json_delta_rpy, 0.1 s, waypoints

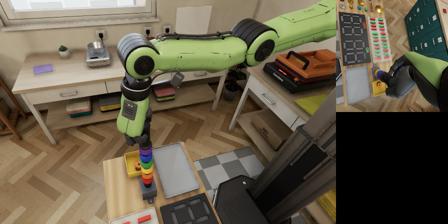R 682 -161 419, -34 -40 -85, 65 55 -52, 34, tips 12 22 124, 24 69 125, 6 73 125, -10 43 56. Base. Camera 772 172 815, -31 -65 -69, -92 38 5

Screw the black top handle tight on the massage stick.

{"arm": {"position": {"x": 2.4, "y": -3.9, "z": -1.2}, "rotation": {"roll": 3.1, "pitch": 0.0, "yaw": -28.4}, "grip": 0.18, "thumb": {"thumb_x": 6.6, "thumb_y": 12.3, "thumb_z": -2.0}, "index": {"index_x": -0.6, "index_y": -2.5, "index_z": -0.6}, "middle": {"middle_x": -0.4, "middle_y": -7.7, "middle_z": -1.7}, "ring": {"ring_x": 0.1, "ring_y": -1.2, "ring_z": 1.6}}, "base": {"forward": -0.1, "left": 0.0, "turn_left": 0.0}}
